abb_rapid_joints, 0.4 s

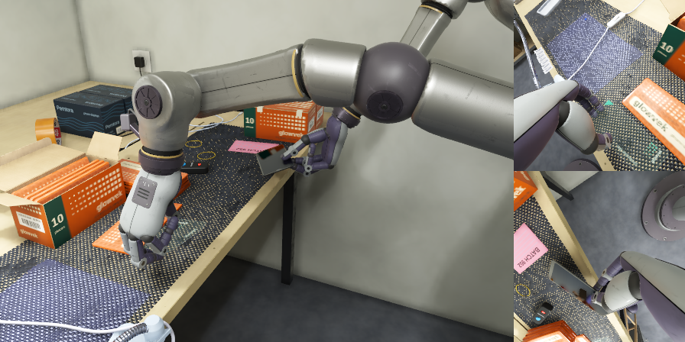R joints -12 53 107 -146 10 -61, 631 26 57, 80 51 -32, -27 -17 -95, 0, tips 17 44 136, 23 57 138, 6 56 136, -11 28 71. L joints 9 64 40 -30 68 91, 683 400 51, 9 -47 -88, -4 -88 47, 42, tips 17 -23 136, 25 -84 138, 5 -80 137, -11 -30 88. Camera 255 823 469, 45 -77 -45, -87 -50 0
T_ROB_R: MoveAbsJ [-12.4,53.1,107.3,-146.0,10.0,-60.7], vmax, fine, tool0;
T_ROB_R: g_MoveTo 0.0;
T_ROB_R: Set_thumb [16.7,44.2,136.5];
T_ROB_R: Set_index [22.9,57.2,138.1];
T_ROB_R: Set_middle [5.5,56.3,136.2];
T_ROB_R: Set_ring [-11.0,27.7,70.7];
T_ROB_L: MoveAbsJ [8.8,63.8,40.4,-29.9,68.1,90.6], vmax, fine, tool0;
T_ROB_L: g_MoveTo 42.4;
T_ROB_L: Set_thumb [16.6,-23.1,136.3];
T_ROB_L: Set_index [25.5,-84.2,137.8];
T_ROB_L: Set_middle [5.5,-79.6,137.3];
T_ROB_L: Set_ring [-10.9,-30.2,88.2];

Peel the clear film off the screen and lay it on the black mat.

T_ROB_R: Set_thumb [24.6,82.0,115.6];
T_ROB_R: Set_index [20.9,34.3,127.0];
T_ROB_R: Set_middle [5.5,43.9,128.2];
T_ROB_R: Set_ring [-10.9,27.7,70.6];
T_ROB_L: MoveAbsJ [5.8,54.8,55.5,-39.6,65.5,99.5], vmax, fine, tool0;
T_ROB_L: g_MoveTo 40.3;
T_ROB_L: Set_thumb [16.7,-23.2,136.3];
T_ROB_L: Set_index [25.5,-79.9,138.3];
T_ROB_L: Set_middle [5.5,-79.6,138.2];
T_ROB_L: Set_ring [-10.9,-30.3,88.3];
